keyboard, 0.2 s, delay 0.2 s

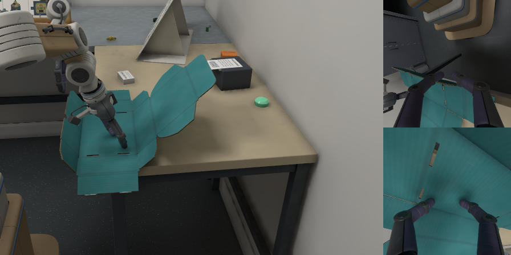R -169 617 949, 29 94 20, -56 0 83, 50, tips 0 -33 146, 0 33 146. L -367 575 1153, 9 84 -53, -7 54 84, 12, tips 0 15 146, 0 -14 147. Base. Camera 636, 2 52 85, 100 -5 0

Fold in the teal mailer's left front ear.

R> z11 L> d13 f17
